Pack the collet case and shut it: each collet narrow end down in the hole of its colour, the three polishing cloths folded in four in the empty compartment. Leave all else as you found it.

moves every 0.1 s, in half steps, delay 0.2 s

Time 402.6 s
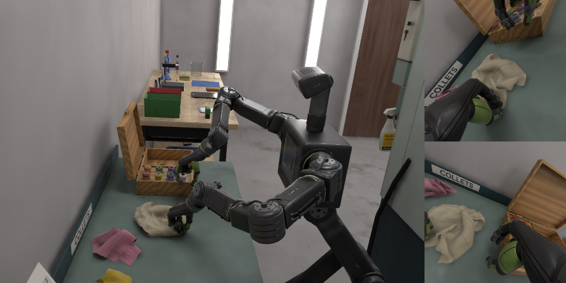C520 R485669593497599483402500520034t515522624i524571625m507572625r490540566l478539559e523600670 L486692546504600503584498446000t515462625i524449626m507447625r490459566l479460559e544629466

Lt501485495i498507498m499506497r500500499
Lt503472488i496511495m498511493r500500497l500500498
Lt504462481i494516492m498516490l501500497
Li495512494r500500497
Lt506466483r500500497l501499498
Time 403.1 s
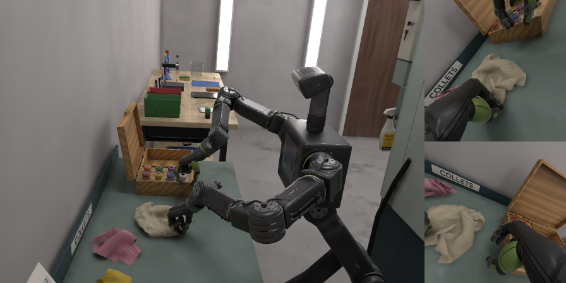C520 R485669593497599483402500520034t515522624i524571625m507572625r490540566l478539559e523600670 L486692546504600503584498446000t513459625i523456623m504450625r490459563l479460557e544629466

Ll500500498
Lr500500497l500500498
Ll500500498
Lr500499497l500499498
Ll500499498
Lr500499498l500499498
Lr500499498
Ll500499499
Lr499499499
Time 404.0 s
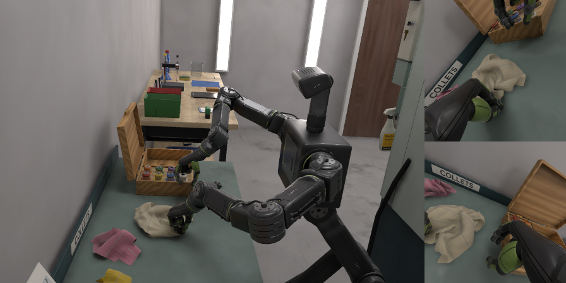C520 R485669593497599483402500519034t515522624i524571625m507572625r490540566l478539559e523600670 L486692546504600503584498446000t514456624i524455624m505450625r490459557l478459552e544629466

L504504497
L504502497
L504500500r500499500
L504498500
R502498501 L503498499
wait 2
L503494499
L503488499
L501484498
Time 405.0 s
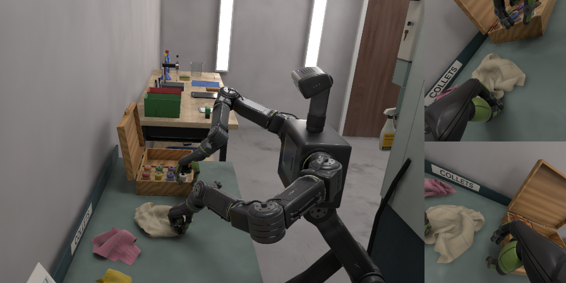C520 R485669593497599483402500519034t515522624i524571625m507572625r490540566l478539559e523600670 L487692546505600503584497446000t514456624i524455624m505449625r490457556l478458551e544629466

L501482498
L504480497
L504480497
L501480498
L501482498
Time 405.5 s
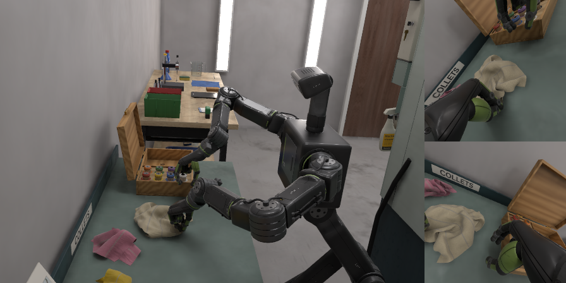C520 R485669593497599483402500520034t515522624i524571625m507572625r490540566l478539559e523600670 L487688545505600503584497446000t514456624i524455624m505450625r490457556l478458551e545627465

L504484497
L503486499
hold
L502496501
hold
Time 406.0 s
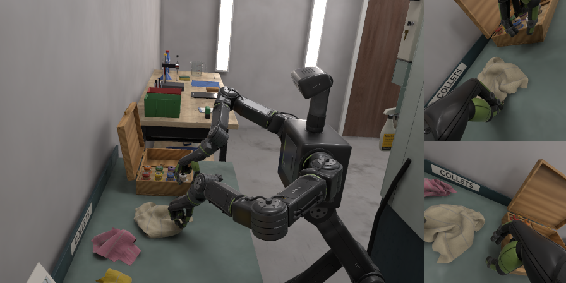C520 R485669593497599483402500520034t515522624i524571625m507572625r490540566l478539559e523600670 L487684544505600503584497446000t514456624i524455624m505450625r490457556l478458551e545626465

hold
R506500494 L502494492505498498500
R509502484503502499500 L502490483512496495500
R511502476 L502486479515494494500
R512502474503504499500 L502486476515494494500
R513504473505504498500 L503484474517494493500
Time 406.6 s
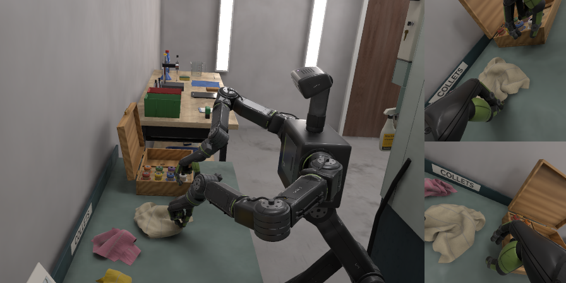C520 R486670590497599484402500520034t515522624i524571625m507572625r490540566l478539559e521600666 L487683542507599508585498448000t514456624i524455624m505450625r490457556l478458551e549626462

R512508470505504498500e485496453 L502484471520492493500
R512510470504504497500e487494452 L502484471521492491500
R512512470504504497500e487500452 L502486471521492491500
R511514467505504498500e485506451 L501486473518492492500
R509518466506504497500 L502486476515494492500
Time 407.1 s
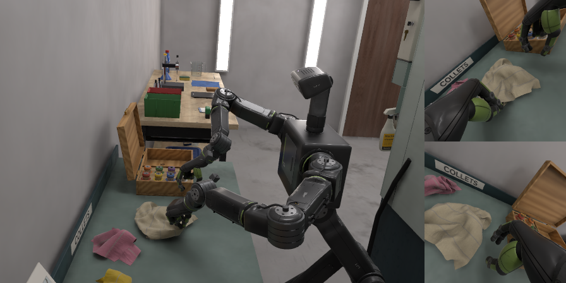C520 R489672582499599488403501524034t515522624i524571625m507572625r490540566l478539559e517599654 L487679535514595527589500454000t514455624i524455624m505449625r490457556l478458551e557626457

R508520468506504497500 L502488480515494494500
R507522470505504498500 L501490482515494494500
R506522472505504498500 L501492482515496494500
R505522473505504498500 L500492484513496493500
R504522475505504498500 L500492487512496495500
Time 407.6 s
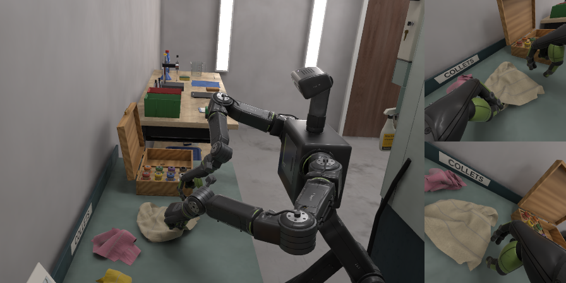C520 R491678573501600494404502528034t515522624i524571625m507572625r490540566l478539559e514602640 L487676529518589541592501460000t514455624i524455624m505449625r490457556l478458551e562628454

R504522480505504498500 L502492488511496497500
R505518482 L501494489509496496500
R504514484503502499500 L499494493506496497500
R502508492 L501496498
R503502499
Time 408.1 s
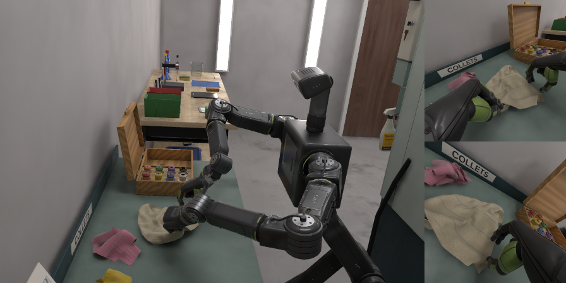C520 R492684567502600499405503531034t515522624i524571625m507572625r490540566l478539559e513606631 L486674525520584551593500463000t514455624i524455624m505449626r490457556l478458551e565629453

hold
hold
hold
hold
R510498503500494500500
R520498502500490500500
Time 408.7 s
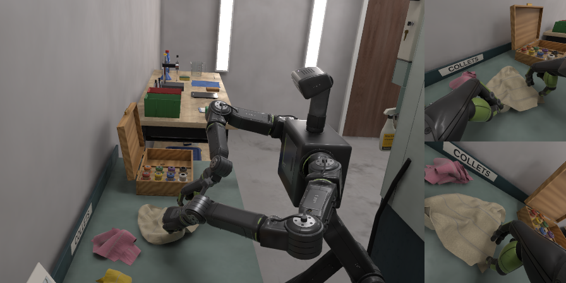C520 R492685566503600499405503531034t515522624i524571625m507572625r490540566l478539559e513606630 L486674525520583552593500464000t514455624i524455624m505449626r490457556l478458551e565629453

R526500503500486500500
R528502504500484500500
R528504504500482500500
R526506503500480500500
R522510501500482500500 L502498501
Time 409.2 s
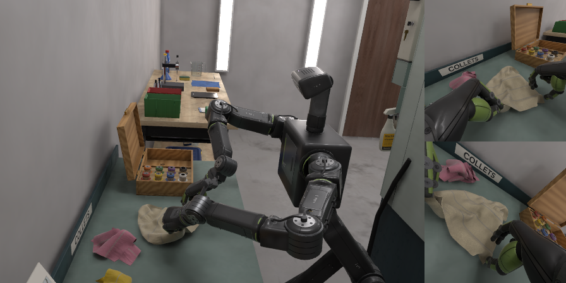C520 R497686566503600500402503520034t515522624i524571625m507572625r490540566l478539559e513606632 L486674525520583552593500464000t514455624i524455624m505449626r490457556l478458551e565629453

R520516502500486500500
R514518503500488500500
R510518503500490500500
R505514503
R504510502
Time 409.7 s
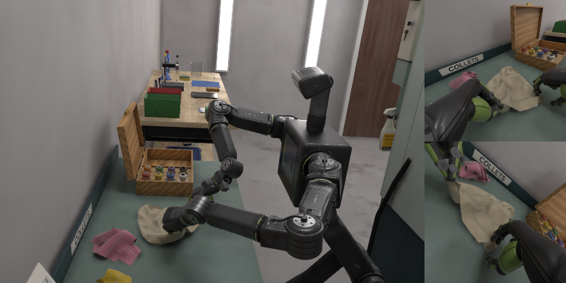C520 R502690566503600501400503505034t515522624i524571625m507572625r490540566l478539559e513607633 L486674525520583552593500464000t514455624i524455624m505449626r490457556l478458551e565629453

R502508501
R501506503
R501504503
R501504503
Ri500501500
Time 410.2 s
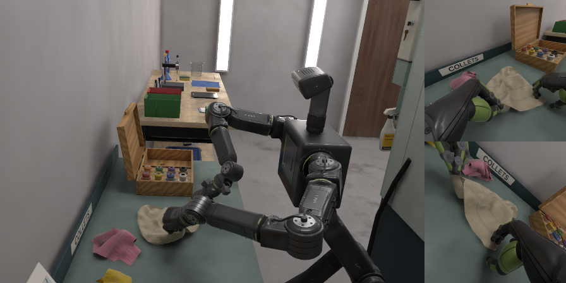C520 R502692566503600501400503504034t515522624i524571625m507571625r490540566l478539559e512609633 L486674525520583552593500464000t514455624i524455624m505449626r490457556l478458551e565629453

Ri500502501
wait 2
Ri500503501m499501501
Rt500504500i500497500m500496500
Ri500496500
R501504503t500504500i500496500m500495500
R501504503t500504500i500496500m500496500
R501504503t500504500i500497500m500496500
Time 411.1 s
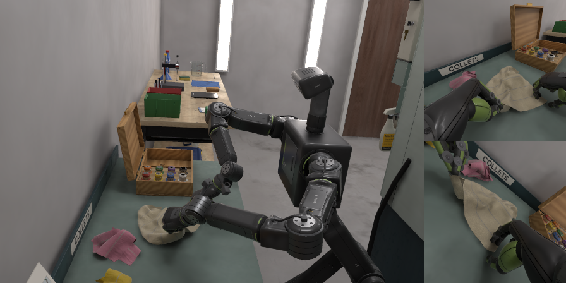C520 R502692566502600500400502504026t515526624i524566625m506567625r490540566l478539559e512609633 L486674525520583552593500464000t514455624i524455624m505449626r490457556l478458551e565629453

Rt500504500i500497500m500496500
R501502503t500504500i500497500m500496500
Rt500504500m500496500
R501502503t500504500i500498501m500496501
R501502503t500504500i500498501m500496501
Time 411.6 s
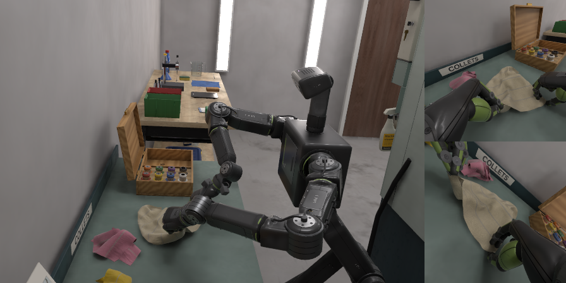C520 R501693566502600500400502504014t515532624i523561625m506561625r490540566l478539559e512609633 L486674525520583552593500464000t514455624i524455624m505449626r490457556l478458551e565629453

R501502503t500504500i500497501m500496500
R501502503t500504500i501496500m500495500
R501502503t500504500i501496500m500495500
R501500503t500504500i500496500m500495500
R503498504t499504500i500496500m500495500
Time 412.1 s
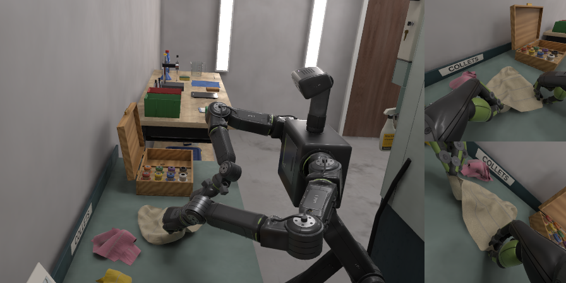C520 R500692566502600500400502504002t516537624i524554625m506554625r490540566l478539559e512609633 L486674525520583552593500464000t514455624i524455624m505449626r490457556l478458551e565629453

R503498504t499506500i500496500m500495500
R503496504t499507500i500495500m500494500
Rt499503499i500495499m500498499
Rt500514495i498495498m499493496
Rt502527489i496490496m498486492r500500497l501500498
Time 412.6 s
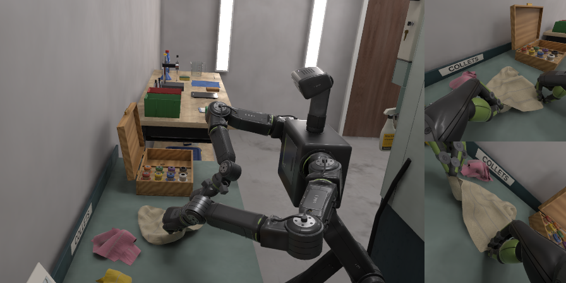C520 R501692566503600501400503504000t516537626i525550626m507551627r490540566l478539559e512608634 L486674525520583552593500464000t514455624i524455624m505449626r490457556l478458551e565629453

Rt503538482i495485493m497481489
Rt504535483r500500497l501501497
R502498501i496483492r500500497
Ri497482492l501501498
Rr500500497l500500498
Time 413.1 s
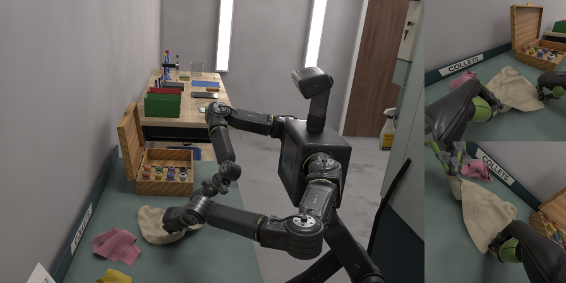C520 R501692566503600501400503504000t516545624i522551626m506545624r490540562l479540556e512609634 L486674525520583552593500464000t514455624i524455624m505449626r490457556l478458551e565629453

Rl500500498
Rr500501497l500500498
Rr500501497l500501498
R501496503497498501500l500501498
R501494503r500501498l500501498 L504498502497498501500
R503492504 L504498502496498503500
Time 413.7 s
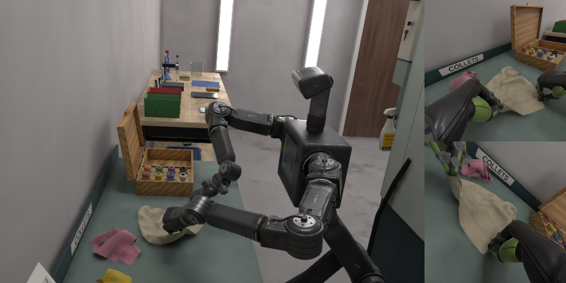C520 R501692566503600500400503504000t516545624i523551626m506545624r490541558l478541553e512609634 L486674525520583552593500464000t514455624i524455624m505449626r490457556l478458551e565629453

R504490502499498502500r500501499l500501499 L504496502496498503500
R502488501498498504500r500502499 L504496502495498502500
R501486503 L504494502495496502500
R497482505497498501500 L503492504494496503500
R496478507497498501500 L502490505494498503500
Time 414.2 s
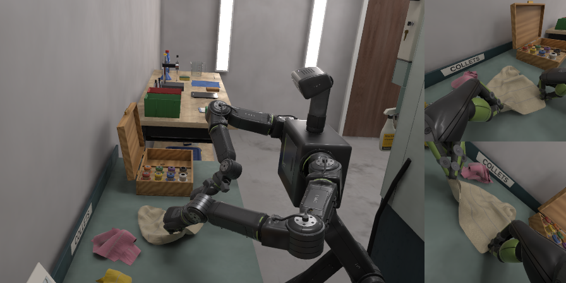C520 R501690566501600499400501502000t516545624i523551626m506545624r490543556l478542551e513607635 L487674525518585549594500466000t514455624i524455624m505449625r490457556l478458551e566628452

R494474511496498503500 L501486507492498502500
R491468513496496503500 L500480509492496502500e492484502
R486458517496494503500 L499472511491494504500
R483450523495494502500 L497466514488494505500
R479442525492492502500 L496460516488492505500
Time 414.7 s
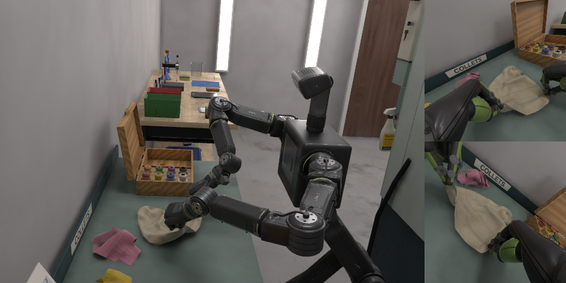C520 R498683568500600496400500500000t516545624i523551626m506545624r490543556l478542551e514602642 L486671525514589544595500469000t514455624i524455624m505449625r490457556l478458551e565624452

R474436527492492502500 L494454519487492507500
R469430529494492503500 L491448520485494506500
R465426531494490503500 L489444521485494506500
R462424532492490502500e530470555 L484442521487492507500
R461424529492492502500 L481440522487492507500
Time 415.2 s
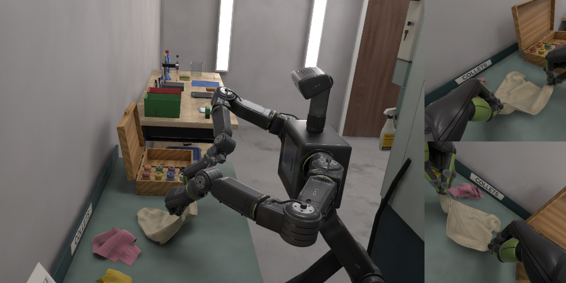C520 R490666575498599490400497492000t516545624i523551626m506545624r490543556l478542551e520595658 L484660529506594533597502475000t514455624i524455624m505450625r490457556l478458551e559619455

R459424525494492503500 L480438521488494505500
R458428523499492502500 L476438519489494503500
R456428519499494502500 L474440518489494503500e466460529
R457432516499494502500 L474442515489496503500
R461438513499494502500 L474444513491496504500m499513492
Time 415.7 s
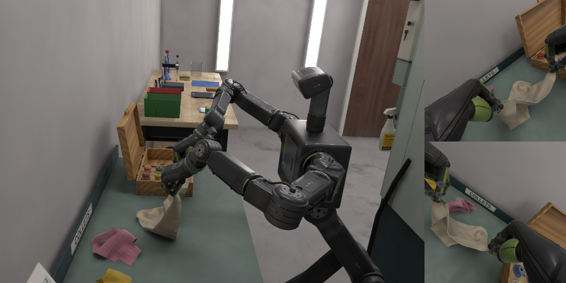C520 R480648581497599486401495485000t516545624i523550626m506545624r490543556l478542551e526590667 L478645534500597524598504481000t515455624i524455624m505450625r490457556l478458551e552612460

R464440512499494502500 L474444513491496504500
R467446510499494502500 L476450510491494504500
R468450508499494502500 L477452508491496504500t500502500i499497500m500499500r500501502l501501502
R474456506 L480456507494498503500t500502501r500502505l501502504
R479458505500498500500 L483460507496498503500t500499500i498499500m500501500r500502506l501502505
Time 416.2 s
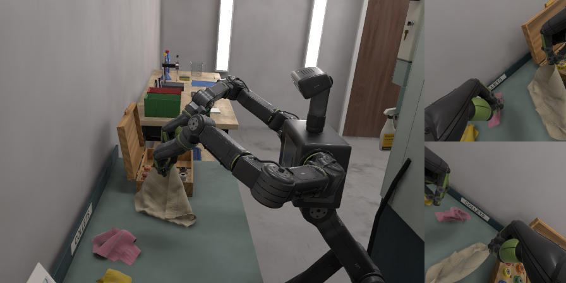C520 R467631585497599485402493479000t516545624i523550626m506545624r490543556l478542551e528587667 L469630537496599514599506485000t515451623i525454624m506452624r490457556l478458551e543602470

R483462502 L485464503t503476487i495513494m499513492r500500501l500500501
R486466501 L487466502t503485492i497509496m499508495r500499497l500499498
R487470502 L489468503t501496498i500504499m499503499r500499497
R490472501 L492472502t501503500i501500500m500499501r500499497l500499498
R492474502e501488489 L493474501t500503500i501500500l500499498
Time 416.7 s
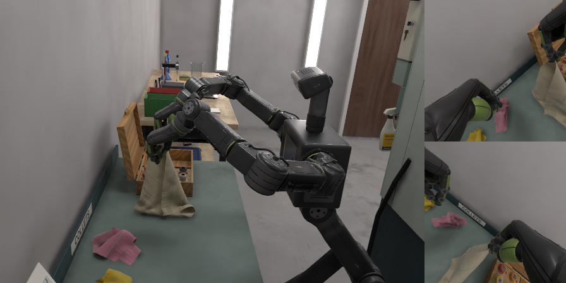C520 R461621586497599485403494478000t516545624i523550626m506545624r490543556l478542551e527585664 L464620538494599511599507486000t514451622i523450625m505451624r490458559l478459554e540597475

R494474503 L493476501t500503499r499500500l501500500
R495476502 L495478502t500502500r500501502l501501501
R496482500 L496480503t500502500i500500501m499499501l501501502
R497488501 L497486501r500500502
Lm499498501l500501501
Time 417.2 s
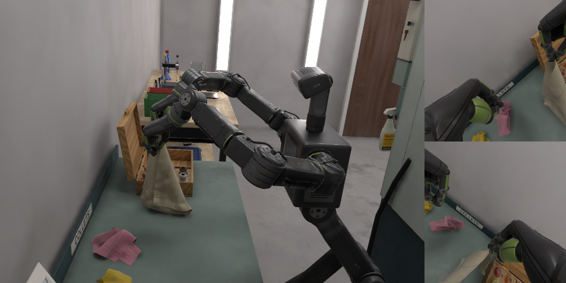C520 R458615586497599485403493478000t516545624i523550626m506545624r490543556l478542551e527582662 L462614538494599511599507486000t515453621i525450625m505451625r490458558l479459553e539595477

Lr500500501
Ll500500501
hold
hold
hold
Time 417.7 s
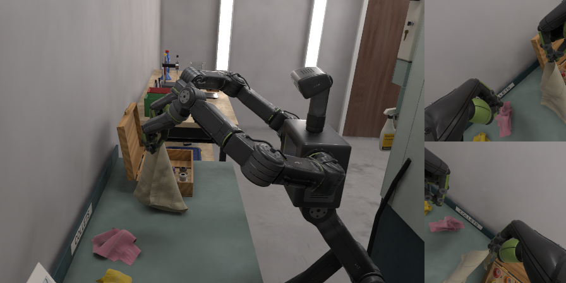C520 R458614586497599485403493478000t516545624i523550626m506545624r490543556l478542551e527582662 L461613538494599511599507486000t515454621i526449626m504450626r490458560l478460555e539594478

hold
R504498502500498500500 Lm501500500
hold
hold
hold
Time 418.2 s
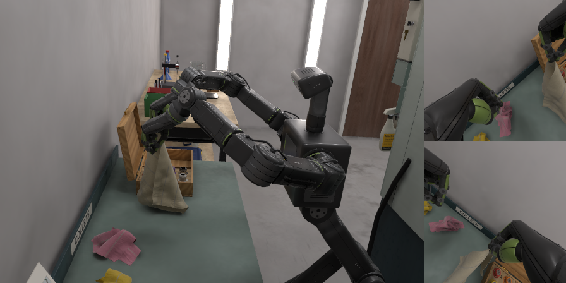C520 R458614586497599485403493477000t516545624i523550626m506545624r490543556l478542551e527582662 L461613538494599511599507486000t515454621i526449626m504450626r490458560l478460555e539594478

hold
hold
hold
hold
hold
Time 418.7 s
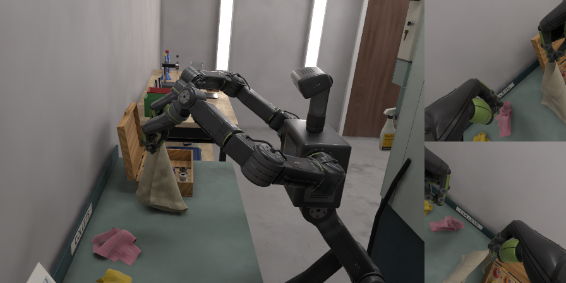C520 R458614586497599485403493477000t516545624i523550626m506545624r490543556l478542551e527582662 L461613538494599511599507486000t515454621i526449626m505450626r490458560l478460555e539594478

hold
hold
hold
hold
hold
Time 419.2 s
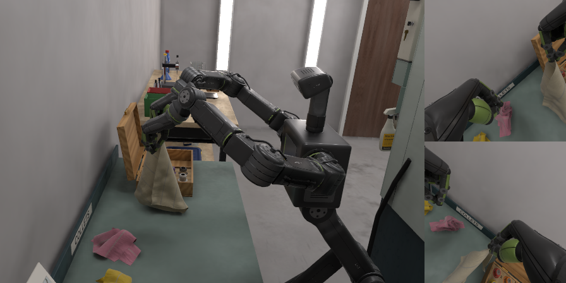C520 R458614586497599485403493477000t516545624i523550626m506545624r490543556l478542551e527582662 L461613538494599511599507486000t515454621i526449626m505450626r490458560l478460555e539594478

hold
R502498501
Li499501500
hold
hold
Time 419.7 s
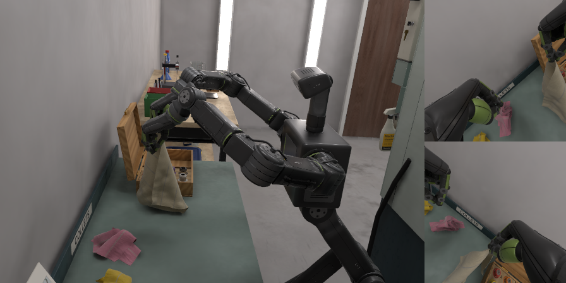C520 R458614586497599485403493477000t516545624i523550626m506545624r490543556l478542551e527582662 L461613538494599511599507486000t515454621i526449626m505450626r490458560l478460555e539594478

hold
hold
hold
hold
Lt500501500
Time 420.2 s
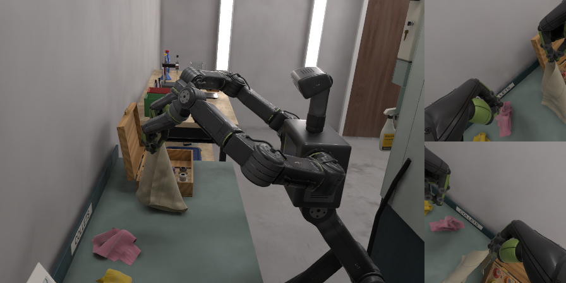C520 R458614586497599485403493477000t516545624i523550626m506545624r490543556l478542551e527582662 L461613538494599511599507486000t515454621i525449626m505450626r490458560l478460555e539594478

hold
hold
hold
hold
hold
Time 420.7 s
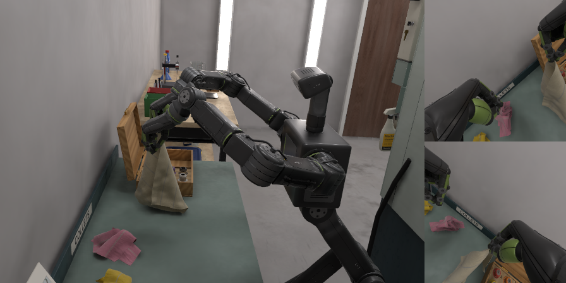C520 R458614586497599485403493477000t516545624i523550626m506545624r490543556l478542551e527582662 L461613538494599511599507486000t515455621i525449626m505450626r490458560l478460555e539594478

hold
hold
hold
hold
hold
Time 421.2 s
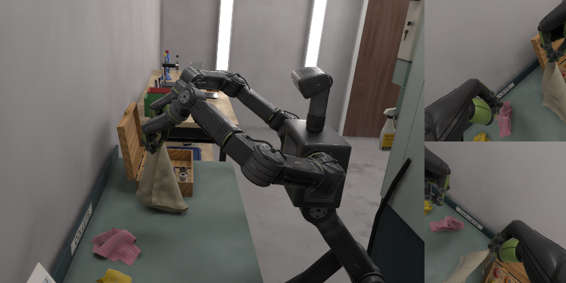C520 R458614586497599485403493477000t516545624i523550626m506545624r490543556l478542551e527582662 L461613538494599511599507486000t515455621i525449626m505450626r490458560l478460555e539594478

hold
hold
hold
R505494498501496503500 L507502492505500498500i500501500m499499500
R509488496500494504500 L508508481512498499500t500505501i501496501m499496501r500501501l501500501
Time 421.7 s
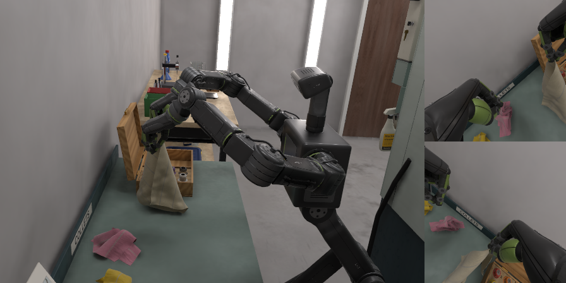C520 R458614586497599485403493477000t516545624i523550626m506545624r490543556l478542551e527582662 L461613538494599511599507486000t515455621i525449626m505450626r490458560l478460555e539594478

R511486492500492504500 L509512475514496499500t500517502i502486502m500486502r500500502l500500502
R514486492502488505500 L510514473517496498500t500527502i501477502m499477502r500499503l500500503
R514484492501486507500 L511518472519498499500t500525501i501477501m501477500r500499503l500500502
R514482492501488507500 L511520472521498500500t500515500i499484498r500500502l500500502
R515482490501486507500 L512522470522496498500
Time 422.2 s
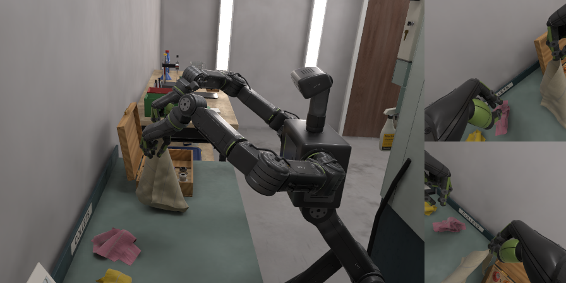C520 R460611584494599485405490469000t516545624i523550626m506545624r490543556l478542551e528582663 L463616532495597523599507490026t515474624i526434629m504432627r490458563l478460557e544600470

R515480490501484507500 L512524470522496498500t500501500i498497498m501499499r500501501
R516480491499484506500 L512528470522496496500l501501501
R517480489499484506500 L513532471524496497500i499500499r500501501
R516480488499482506500 L513538473526496498500t500499501r500501501
R517480486496480507500 L512540477525496500500i500501500m501501500
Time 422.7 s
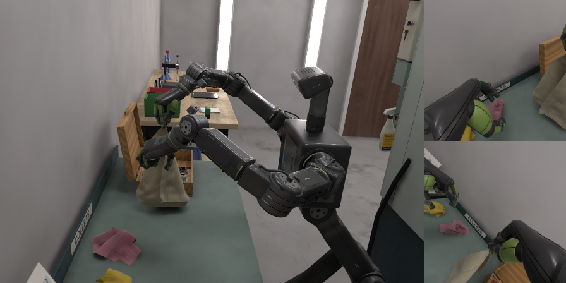C520 R463606581490598484411484457000t516545624i523550626m506545624r490543556l478542551e528582664 L465624525496590543600507495046t515484623i524423626m505423626r490459565l478460559e552610460

R517480486494480506500 L512542482525496500500
R516480488494480506500 L513544484525496500500
R516480488494480506500 L512548486523496499500
R516482488495480504500 L512546491523496499500
R516482488495480504500 L511546492523496499500
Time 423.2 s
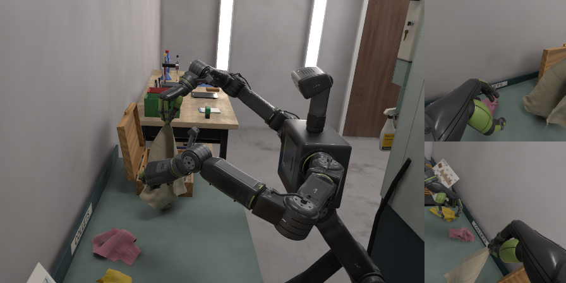C520 R467601576487597479422477442000t516545624i523550626m506545624r490543556l478542551e528584665 L468635519495578563600506500044t515483624i524424626m506424626r490460566l479461559e562620454

R516482488495482504500 L510544494521496500500
R515484490495484504500 L509540496518496501500e520516493
R512484491495486504500 L509538496518496501500e520512493
R511488492497488505500 L508534498516498500500
R511490492498488504500 L508528498512498499500
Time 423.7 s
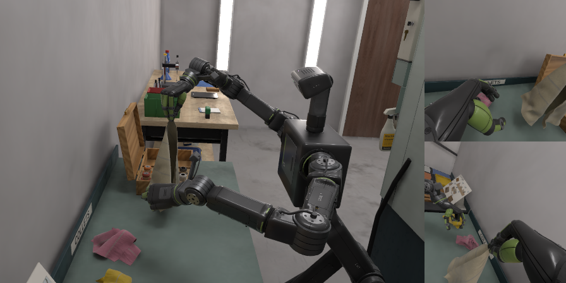C520 R470597572487596473433472431000t516545624i523550626m506545624r490543556l478542551e527586665 L470646518493565576600505505044t515483624i524424626m506424626r490460566l479461559e568625451

L505512498507498499500
R504496502 L504502502
hold
hold
L503498504
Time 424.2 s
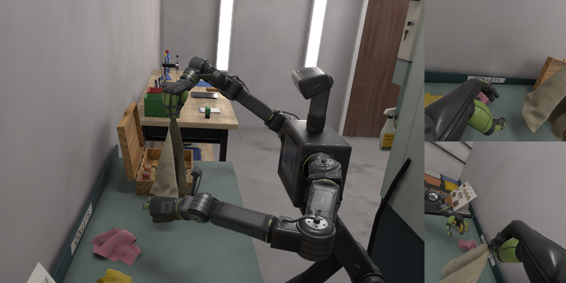C520 R471596570487595471439470427000t516545624i523550626m506545624r490543556l478542551e526587664 L471652517492557582600504507044t515483624i524424626m506424626r490460566l479461559e570628450

hold
L502498505
R503498504
L503498504
hold
